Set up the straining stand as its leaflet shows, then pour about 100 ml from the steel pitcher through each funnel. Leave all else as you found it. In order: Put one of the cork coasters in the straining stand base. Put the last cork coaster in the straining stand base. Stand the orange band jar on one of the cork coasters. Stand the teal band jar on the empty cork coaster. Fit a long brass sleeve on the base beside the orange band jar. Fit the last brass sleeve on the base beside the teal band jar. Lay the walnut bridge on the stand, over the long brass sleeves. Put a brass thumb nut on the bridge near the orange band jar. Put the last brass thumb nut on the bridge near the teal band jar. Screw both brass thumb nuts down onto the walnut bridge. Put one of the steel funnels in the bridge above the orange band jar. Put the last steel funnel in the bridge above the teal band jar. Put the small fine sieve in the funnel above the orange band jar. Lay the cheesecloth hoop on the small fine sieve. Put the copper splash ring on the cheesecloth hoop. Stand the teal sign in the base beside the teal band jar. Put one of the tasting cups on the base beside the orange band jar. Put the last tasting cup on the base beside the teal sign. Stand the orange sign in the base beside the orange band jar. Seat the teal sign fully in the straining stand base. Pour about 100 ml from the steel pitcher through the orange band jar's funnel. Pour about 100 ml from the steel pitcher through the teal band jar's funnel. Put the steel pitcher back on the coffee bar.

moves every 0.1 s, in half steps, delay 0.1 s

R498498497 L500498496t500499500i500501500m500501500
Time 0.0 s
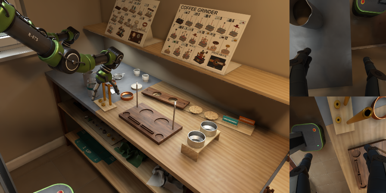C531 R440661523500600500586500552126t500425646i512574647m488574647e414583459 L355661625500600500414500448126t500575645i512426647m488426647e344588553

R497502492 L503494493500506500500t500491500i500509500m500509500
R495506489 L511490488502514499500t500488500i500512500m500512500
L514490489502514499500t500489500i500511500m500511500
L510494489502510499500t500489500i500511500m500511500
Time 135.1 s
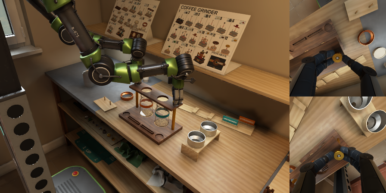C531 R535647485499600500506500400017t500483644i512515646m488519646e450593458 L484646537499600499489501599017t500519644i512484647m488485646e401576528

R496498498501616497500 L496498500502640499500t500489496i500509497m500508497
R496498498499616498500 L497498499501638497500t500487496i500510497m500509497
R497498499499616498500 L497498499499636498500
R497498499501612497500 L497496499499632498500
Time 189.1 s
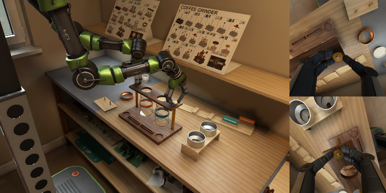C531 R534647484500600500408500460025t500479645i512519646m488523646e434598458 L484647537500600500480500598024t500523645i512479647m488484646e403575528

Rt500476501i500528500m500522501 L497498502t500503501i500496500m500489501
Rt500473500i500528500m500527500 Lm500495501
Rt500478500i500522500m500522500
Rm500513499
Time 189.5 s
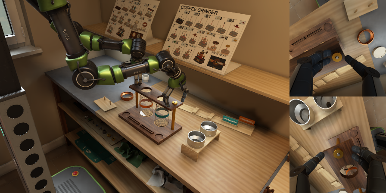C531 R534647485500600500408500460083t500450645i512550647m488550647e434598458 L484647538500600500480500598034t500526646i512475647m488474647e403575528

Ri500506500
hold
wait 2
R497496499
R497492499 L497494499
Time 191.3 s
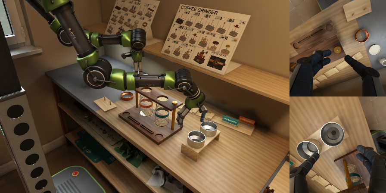C531 R553660454499600500405499470095t500444645i512556647m488556646e451593452 L485635537500600500480500598034t500526646i512475647m488475647e401576528

R523530459498504497500
R513516472
R506506487
hold
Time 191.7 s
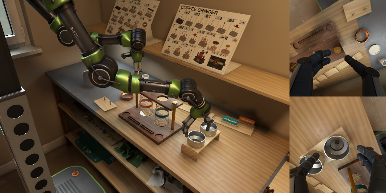C531 R557664448500600499404500472095t500444645i512556647m488556646e455591451 L484635537500600500480500598034t500526646i512475647m488475647e401576528

hold
R496498500
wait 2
R498508501502502499500
R498520501
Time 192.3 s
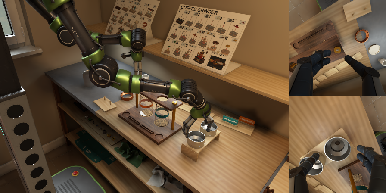C531 R557664448500600499404500472095t500444645i512556647m488556646e455591451 L484635537500600500480500598034t500526646i512475647m488475647e401576528

R498534501503502501500
R498542501
R497542499
R497534499
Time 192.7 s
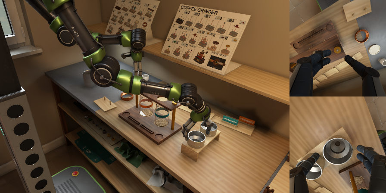C531 R557671449499600501404500473095t500444645i512556647m488556646e458590450 L484635537500600500480500598034t500526646i512475647m488475647e401576528

R496520500
R496508500
hold
hold
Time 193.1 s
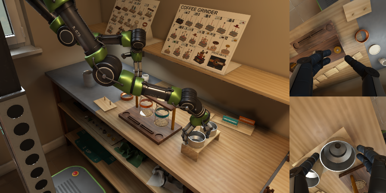C531 R557675449500600501404500473095t500444645i512556647m488556646e459589450 L484635537500600500480500598034t500526646i512475647m488475647e401576528

hold
Rt500509500i500491500m500491500
Rt500513500i500488500m500487500
Rt500513500i500488500m500487500
Rt500512500i500488500m500487500
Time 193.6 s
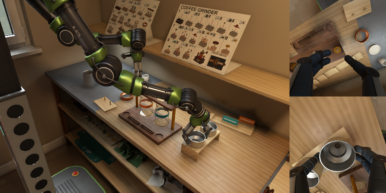C531 R557675449500600501404500473077t500453645i512547646m488547646e459589450 L485635537500600500480500598034t500526646i512475647m488475647e401576528

Rt500503500i500498500m500498500
Rt500507500i500496500m500496500
Rt500512499i500493500m500493500
Ri500491500m500491500
R497490499t500513499i500490500m500490500 L493498504
R497480499 L488498510
R497458499 L475498524
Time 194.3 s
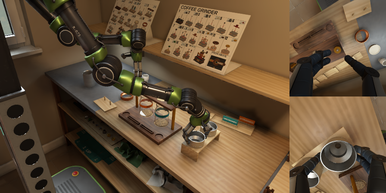C531 R557674449500600501404500473074t500455645i512546647m488546646e458589450 L484635538500600500480500598034t500526646i512475647m488475647e401577528

R497434502 L463498538
R489410509499498498500 L444500557
R476396522497490499500 L429500574
R457390540496482500500 L418500587
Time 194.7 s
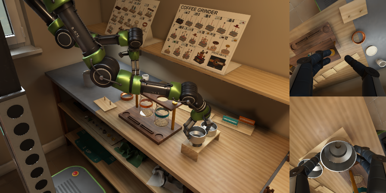C531 R557663449500600500404500472074t500455645i512546647m488546647e453592451 L478635545500600500480500598034t500526646i512475647m488475647e393583532

R440386558496474500500 L411498591
R429384570496468500500 L417498585
R426384577496466500500 L427498571
R426386581496466500500 L444498553
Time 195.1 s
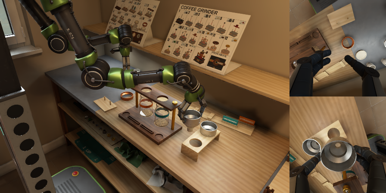C531 R547643459501600497409500458074t500455645i512546647m488546647e443596454 L464635560501600500480500598034t500526646i512475647m488475647e380591537

R426390584497466502500 L460498538
R423398590499466503500 L476498522
R420406597501464502500
R415426608501464502500
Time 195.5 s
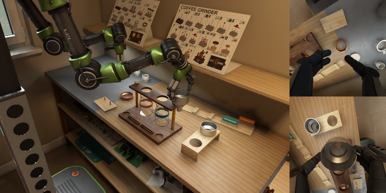C531 R534625474501600495420498440074t500455645i512546647m488546647e437597457 L457635566500600500480500598034t500526646i512475647m488475647e376592538

R411448617501464502500
R407480622502464503500 L496498500
R408508624505464504500
R412536621507466503500
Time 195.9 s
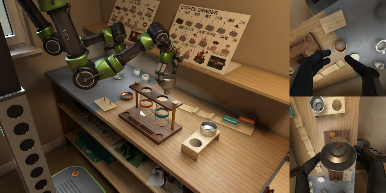C531 R519617493502600496434498425074t500455645i512546647m488546647e431598459 L457635566500600500480500598034t500526646i512475647m488475647e375592538

R416552616507466503500
R421556606505470504500
R431546592505474504500
R445530574504478502500
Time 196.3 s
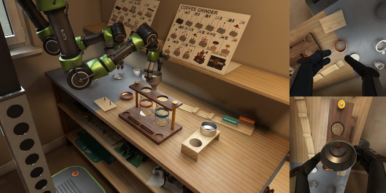C531 R505625513500600499450499413074t500455645i512546647m488546647e424599459 L457635566500600500480500598034t500526646i512475647m488475647e375592538

R460514552503484501500
R473502532503490501500
hold
hold
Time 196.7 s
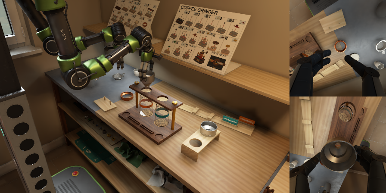C531 R498628522500600500458500409074t500455645i512546647m488546647e423599459 L457635567500600500480500598034t500526646i512475647m488475647e375592538

hold
hold
R497510499
R498522501498500501500
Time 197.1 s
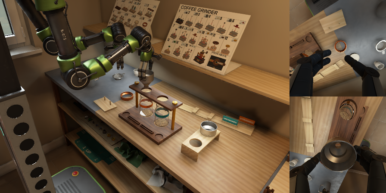C531 R498628522499600501458500409074t500455645i512546647m488546647e423599459 L457635566500600500480500598034t500526646i512475647m488475647e375592538

R498542501
R498554501
R498560501
R497558499
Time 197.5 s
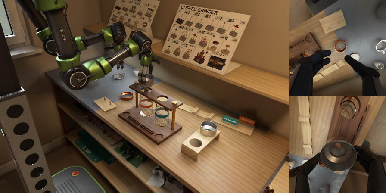C531 R498637522499600500458499409074t500455645i512546647m488546647e422599458 L457635567500600500480500598034t500526646i512475647m488475647e375592538

R497546499499500498500
R497532499
R497516499
hold
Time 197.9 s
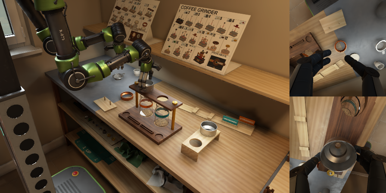C531 R498644522499600499459499409074t500455645i512546647m488546647e421600458 L457635566500600500480500598034t500526646i512475647m488475647e375592538

hold
hold
Rt500509500i500492500m500492500 L497500509t500504500i500496500m500497500
Rt500503500i500497500m500497500 L492500522t500513500i500487500m500488500
Rt500499500i500501500m500501500 L488502544501498497500t500520500i500480500m500480500
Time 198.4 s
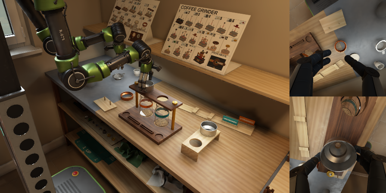C531 R498644522499600499458499409075t500455645i512546647m488546647e421600457 L457635567500600500480500598038t500528646i512473647m488473647e375592539

Rt500498500i500502500m500502500 L484504563502496496500t500525500i500475500m500475500
Rt500497500i500503500m500503500 L479508590504494495500t500523500i500477500m500477500
R498496501t500496500i500504500m500504500 L475510609506494494500
R498488501t500491500i500509500m500508500 L470510627506494494500
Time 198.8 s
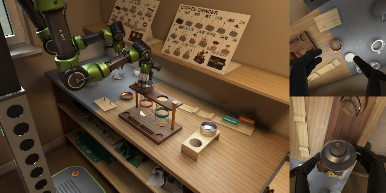C531 R498644522499600499458499409080t500452645i512549647m488548647e421600458 L454636579502600501477499597093t500556646i512446647m488446647e373593542

R499478498i500506500 L467510633507494493500
R502460496 L467510633507496493500
R510448489500502500500 L469508625507496493500
R535450473500506500500 L471506609506496494500
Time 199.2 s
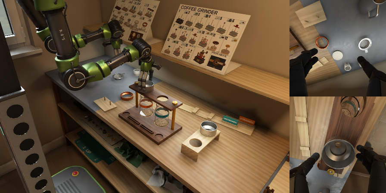C531 R499640522499600499458499409095t500444645i512555647m488555647e422599458 L449638602506600505474497597101t500560646i512442647m488442647e372593549

R563460450500512500500 L477504589506496494500
R590468430498516501500 L482504564
R606472417498520501500 L488502541503498498500
R613472413500520500500 L494500520
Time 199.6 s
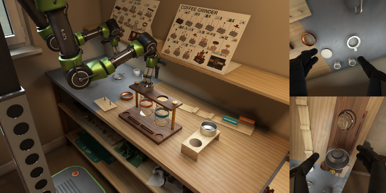C531 R508634515499600499453499412095t500444645i512555647m488555647e426599460 L446639616509599507472496596101t500560646i512442647m488442647e371592552

R613474410499522498500
R613472410499522498500 L498498501502500499500
R612472411499522498500
R612470411499522498500
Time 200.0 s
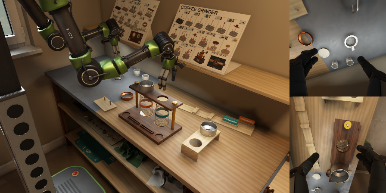C531 R528629500499600499442499418095t500444645i512555647m488555647e439597461 L445639619509599508472495596101t500560646i512442647m488442647e371592553

R609470411499522498500
R607468412499520498500
R603468417501520497500
R591472427501516497500
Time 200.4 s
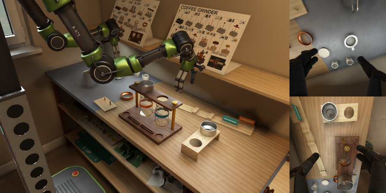C531 R550624483499600500431499427095t500444645i512555647m488555647e458589459 L445639619509599508472495596101t500560646i512442647m488442647e371592553

R574476438499514498500
R551482457499510498500
R532486472
R515492486
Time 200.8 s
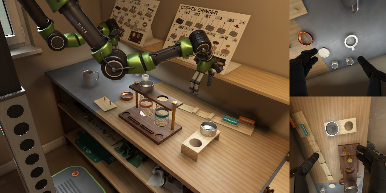C531 R563621474499600500426499433095t500444645i512555647m488555647e466585457 L445639619509599508472495596101t500560646i512442647m488442647e371592553

R505494492499502498500
R499496498
hold
hold
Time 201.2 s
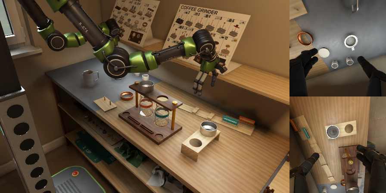C531 R565620472499600499425499434095t500444645i512555647m488555647e468584456 L445639619509599508472495596101t500560646i512442647m488442647e371592553

hold
hold
R496498500
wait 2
R496500500 L496502500
R496508500e503510501 L497510499e504510502
R496522500e503524501 L497524499e504524502
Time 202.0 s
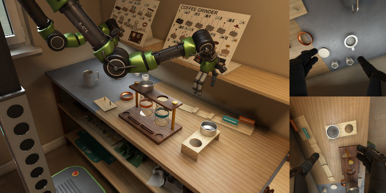C531 R565620472500600499425499434095t500444645i512555647m488555647e467584456 L445639619509599508472495596101t500560646i512442647m488442647e371593553

R496538500e503540501 L497538499e504540502
R497550499e503548501 L497550499e503548501
R498560501e500552500 L497562499e501552502
R497562499e500552500 L496564500e501552502
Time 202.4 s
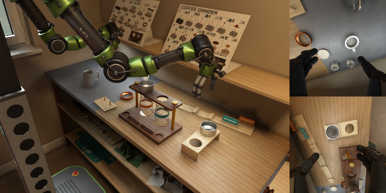C531 R565627472499600499425499434095t500444645i512555647m488555647e467592456 L445647619509599508472495596101t500560646i512442647m488442647e371600553

R497556499e500552500 L496558500e503550501
R496548500e503550501 L496548500e504550502
R496546500e503550501 L497546499e504550502
R496546500e503550501 L497548499e504550502
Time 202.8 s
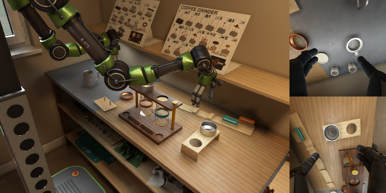C531 R565637472500600499425499434095t500444645i512555647m488555647e467599456 L445656619509599508472495596101t500560646i512442647m488442647e371607553

R497548499e503550501 L498550501e504550502
R497548499e503550501 L498550501e504550502
R497548499e503550501 L498548501e504550502
R497548499e503550501 L497550499e504550502
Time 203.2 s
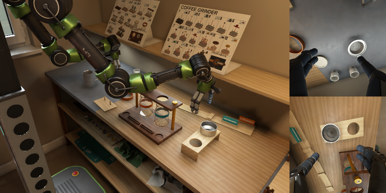C531 R565647472500600499425499434095t500444645i512555647m488555647e467610456 L445666619509599508472495596101t500560646i512442647m488442647e371618553

R497548499e503550501 L497550499e503550501
R497548499e503550501 L497550499e503550501
R498548501e503550501 L497550499e503550501
R498544501e503550501 L497544499e504550502
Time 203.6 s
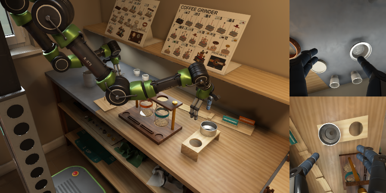C531 R565655472500600499425499434095t500444645i512555647m488555647e467619456 L445675619509599508472495596101t500560646i512442647m488442647e371627553

R498534501e506546501 L497534499e504548502
R496520500e503532501 L497520499e504532502
hold
hold
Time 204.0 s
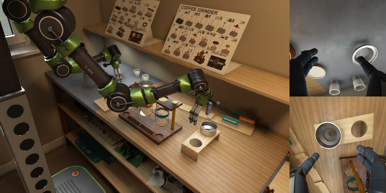C531 R565661472500600499425499434095t500444645i512555647m488555647e467626456 L445680619509599508472495596101t500560646i512442647m488442647e371634553

hold
R508498497502504499500 L494500513
R523498495502510499500 L491500527502498499500
R542504487502518499500 L485496555503498498500
